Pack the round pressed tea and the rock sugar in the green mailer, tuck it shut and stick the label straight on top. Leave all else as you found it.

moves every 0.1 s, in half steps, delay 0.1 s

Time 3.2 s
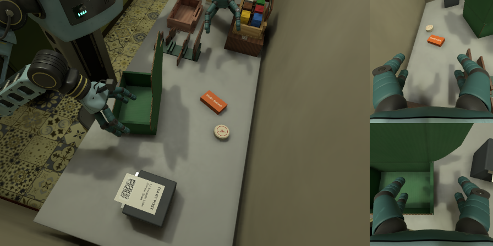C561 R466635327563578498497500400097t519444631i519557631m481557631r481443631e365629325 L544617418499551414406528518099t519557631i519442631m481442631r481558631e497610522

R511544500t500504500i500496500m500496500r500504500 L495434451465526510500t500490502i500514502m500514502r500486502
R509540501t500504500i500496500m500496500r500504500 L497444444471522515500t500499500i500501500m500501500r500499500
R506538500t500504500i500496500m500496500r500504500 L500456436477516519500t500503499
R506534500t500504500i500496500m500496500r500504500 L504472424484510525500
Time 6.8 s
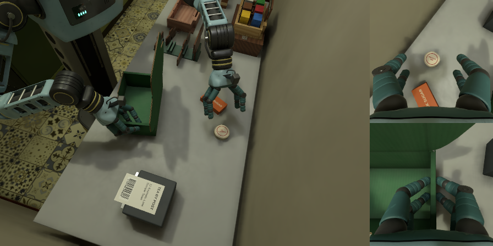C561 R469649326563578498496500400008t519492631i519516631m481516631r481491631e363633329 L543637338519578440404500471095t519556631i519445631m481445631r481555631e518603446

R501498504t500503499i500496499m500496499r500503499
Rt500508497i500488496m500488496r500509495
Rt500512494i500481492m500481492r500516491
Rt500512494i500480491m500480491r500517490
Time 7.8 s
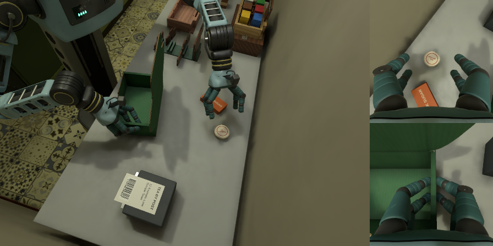C561 R469650326563578496494500400004t519494631i519514631m481514631r481494630e363633330 L543639337519578440404500471082t519550631i519452631m481452631r481548631e518603445

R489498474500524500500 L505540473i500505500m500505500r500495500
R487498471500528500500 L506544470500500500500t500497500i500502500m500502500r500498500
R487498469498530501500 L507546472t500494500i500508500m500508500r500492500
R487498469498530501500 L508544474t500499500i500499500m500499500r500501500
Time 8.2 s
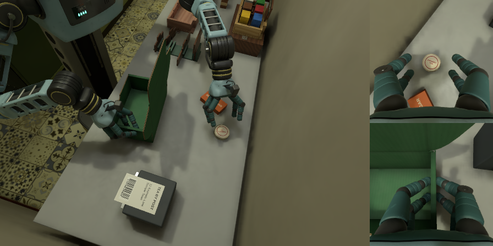C561 R467649321562578487480500402004t519494631i519514631m481514631r481494630e362633330 L544646332518578440404500471073t519545631i519456631m481456631r481544631e515605440

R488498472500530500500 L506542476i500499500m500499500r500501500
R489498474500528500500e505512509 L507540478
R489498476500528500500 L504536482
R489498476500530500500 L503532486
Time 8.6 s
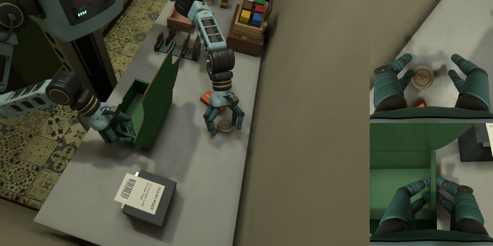C561 R466649316559578478465500406004t519494631i519514631m481514631r481493630e362635331 L546653328518578440404500471074t519545631i519455631m481455631r481545631e511607434

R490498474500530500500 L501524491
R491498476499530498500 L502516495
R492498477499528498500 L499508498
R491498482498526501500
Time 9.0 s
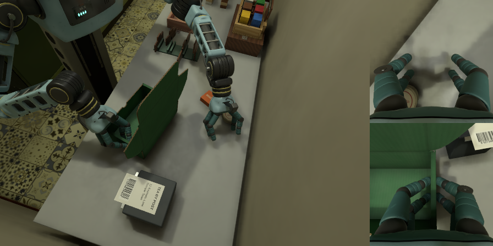C561 R464649311555578469450500413004t519494631i519514631m481514631r481493630e363636332 L546656327518578440404500471074t519545631i519455631m481455631r481545631e509607431

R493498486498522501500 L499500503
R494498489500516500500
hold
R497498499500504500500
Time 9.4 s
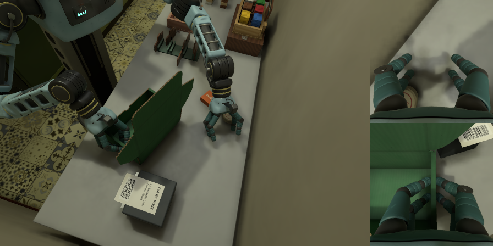C561 R463649309551578463442500419004t519494631i519514631m481514631r481493630e365637332 L546656326518578440404500471074t519545631i519455631m481455631r481545631e509607431

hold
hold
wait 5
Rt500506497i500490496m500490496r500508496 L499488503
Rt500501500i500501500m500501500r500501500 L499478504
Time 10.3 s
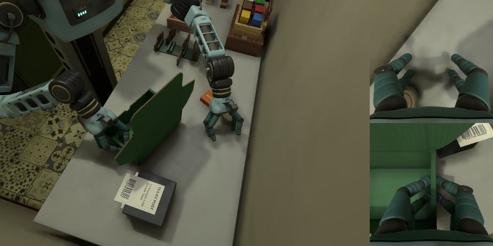C561 R463649308551578463441500419004t519494631i519514631m481514631r481493630e365637332 L546656326518578440404500471074t519545631i519455631m481455631r481545631e509607431

Rt500498500i500502500m500502500r500498500 L500462506
Rt500496500i500504500m500504500r500496500 L502452510500498500500
Rt500486500i500510500m500510500r500487500 L507450521500494500500
Rt500477500i500520500m500520500r500478500 L513454529500490500500
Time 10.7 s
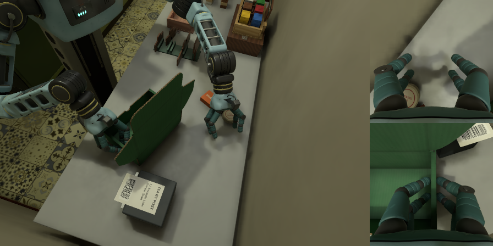C561 R463649308551578463441500419016t519487631i519519631m481519631r481488631e365637332 L547650327519578440405500470074t519545631i519455631m481455631r481545631e511605433

Rt500482500i500513500m500514500r500482500 L520466544500484500500
Ri500505500m500506500 L526476554500480500500
R499492503r500495500 L531486563500476500500
R499484503i500499500 L533492567500474500500
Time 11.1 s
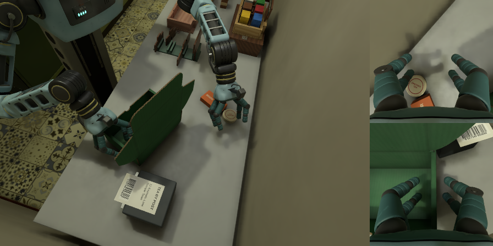C561 R463649309551578463441500419045t519470631i519531631m481531631r481471631e365637332 L551645335525578442408500460074t519545631i519455631m481455631r481545631e515604441

R497470503 L529500562500476500500
R497458503 L526506554500480500500
R495446504e522496485 L519516542500484500500
R493440505 L513524529
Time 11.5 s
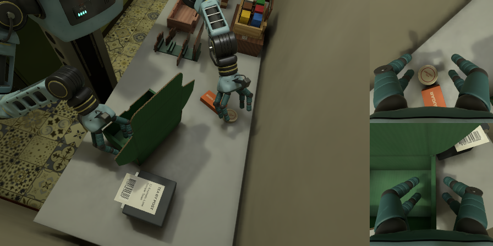C561 R463644309551578463441500419045t519470631i519531631m481531631r481470631e366636330 L555646344532578446414500450074t519545631i519455631m481455631r481545631e519605448

R490438502 L507532519500494500500
R487438498 L503536509
R482442496e505472473 L499538504
R481446494e495462470 L499536503
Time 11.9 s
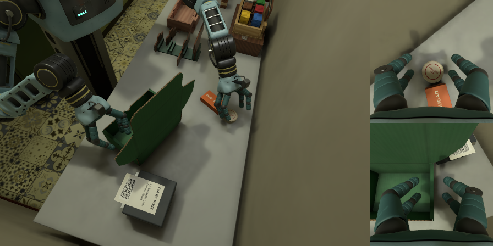C561 R461634309551577463441500419045t519470631i519531631m481531631r481470631e369633327 L556652346533578447415500447074t519545631i519455631m481455631r481545631e518607449

R481458494e493466475 L499528503
R486468497e496476482 L499520503
R491482499
L499506503
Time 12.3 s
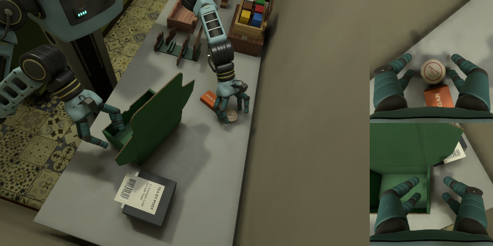C561 R459628308551578463441500419045t519470631i519531631m481531631r481470631e368629324 L556656346533578447415500447074t519545631i519455631m481455631r481545631e518609449

hold
hold
hold
R497496497498496501500 L499498498t500494500i500505500m500505500r500495500
R493494492496490499500 L498498494t500488500i500511500m500511500r500489500
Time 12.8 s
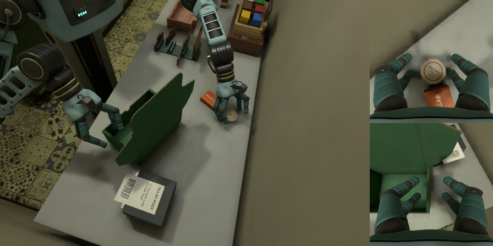C561 R458628307551578463441500419045t519470631i519531631m481531631r481470631e368629324 L556656346533578447415500447074t519545631i519455631m481455631r481545631e518609449

R486490479492478501500 L497496492t500488500i500511500m500511500r500489500
R479486471488468502500 Lt500490500i500511500m500511500r500489500
R476480462485460501500 Lt500495500i500505499m500505499r500495499
R472478459484456502500 Lt500497500i500505499m500500499r500500499
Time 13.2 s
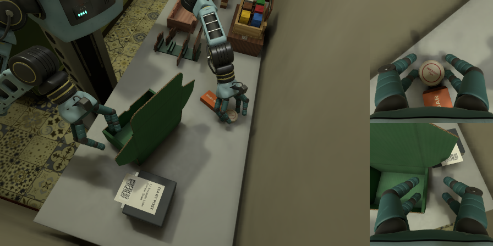C561 R456627304555576466452496413045t519469631i519531631m481531631r481470631e362627324 L556656344533578447415500447048t519532631i519467631m481466632r481534632e517609448

R472478459484454502500e468494512 Lt500498500i500504499m500505499r500495499
R472478457482452502500 Lt500495499i500508499m500511499r500489499
R474478456482452502500 Lt500493498i500511498m500515498r500485498
R474478456482452502500
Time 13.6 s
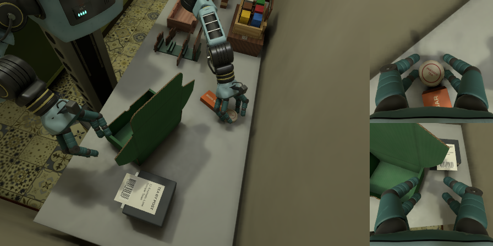C561 R452623297562574475476487404045t519469631i519531631m481531631r481470631e357626326 L556656344533578447415500447038t519527630i519473630m481467631r481534631e517609448

R478476457482452502500 Lt500503501i500496501m500504500r500496500
R484476457482452502500 Lm500505500r500495500
R498476458482454502500 L499490504m500506500r500494500
R508476459484454502500 L499476504i500496501m500507500r500493500
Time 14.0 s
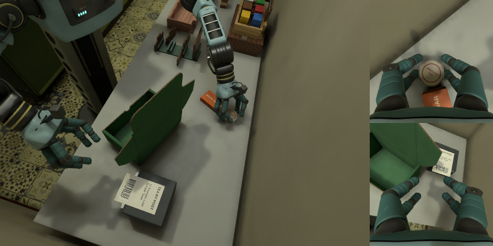C561 R449620290566573485502478402045t519469631i519531631m481531631r481470631e356622324 L556656344533578447415500447039t519528631i519473631m481466631r481534631e517609448

R519478459483454500500e526464467 L499452503t500501500m500508499r500492499
R526476461483452500500e536462464 L499430503m500509499r500491499
R531476461481452500500e546464462 L499408503500502500500r500490499
R533476461482452502500 L499394504500506500500m500510499r500489499
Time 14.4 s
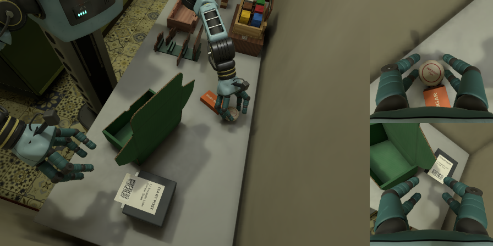C561 R453617283568573496527470409045t519469631i519531631m481531631r481470631e361616319 L556648344533578446415500447042t519529631i519471631m481467632r481534632e519605448

R531478463482454502500 L499378503500508500500m500511498r500489498
R530478466484458502500 L499368503500510500500r500488498
R525482474485466501500 L496360501500512500500m500512498r500487498
R519484482489476500500 L490358502500514500500m500513498
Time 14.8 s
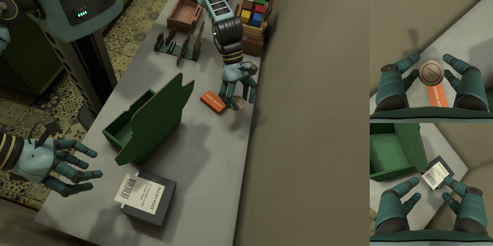C561 R458614277567574507549463421045t519469631i519531631m481531631r481470631e370612314 L556629344531578445413501451042t519529631i519471631m481467632r481533632e520597448

R512490491494486500500 L480358497500516500500m500514498r500486497
L466362495500518500500m500514497r500485497
L451368488500520500500m500515497
L437374485500522500500m500516497r500484497
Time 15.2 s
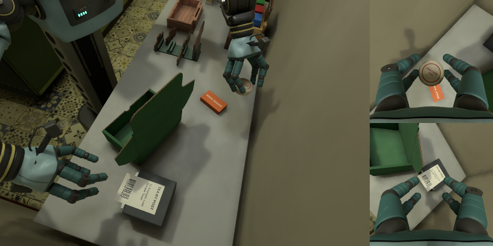C561 R460612275566574510556460427045t519469631i519531631m481531631r481470631e374611313 L553607343526578443409501459042t519529631i519471631m481467632r481533632e520587445

R499498503 L423380481500524500500m500517497
L413384478500526500500r500483496
L404390475499526503500m500518496r500482496
L398398477499528503500m500519496
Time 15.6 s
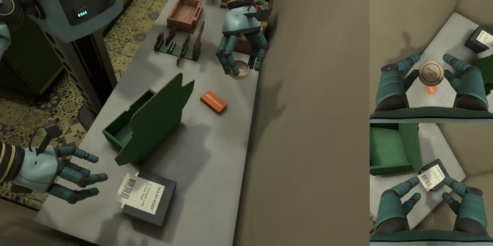C561 R460612275566574510556460427045t519469631i519531631m481531631r481470631e374611313 L541588340519578440404501471042t519529631i519471631m481467632r481533632e516577440

L391412480500528500500r500481496
L386428486500530500500m500520495r500481495
L378444491500530500500m500521495r500480495
L369460496500532500500e482494475
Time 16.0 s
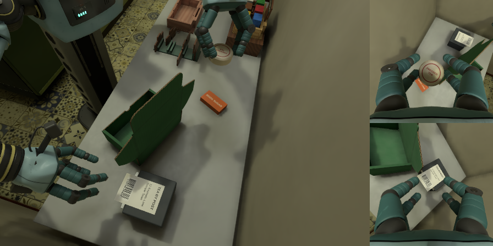C561 R460612275566574510556460427045t519469631i519531631m481531631r481470631e374611313 L523574336509578438401500487042t519529631i519471631m481467631r481533631e512571435

L362476501500532500500m500522495r500479495e486502479
L358488502500534500500r500478495
L360502502501534502500m500523494r500478494
L363514498501534502500r500477494
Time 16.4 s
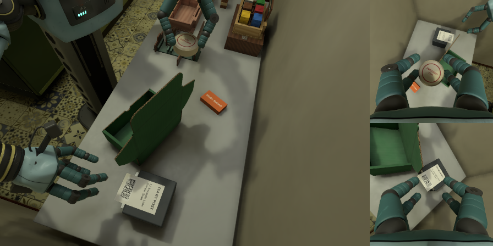C561 R460612275566574510556460427045t519469631i519531631m481531631r481470631e374611313 L501570335498578437400501504042t519529631i519471631m481467631r481533631e510571432

L373532491501534502500m500524494
L385550482498534501500m500525494r500476494
L402570472498534501500m500525493r500475493
L414586463498534501500m500526493
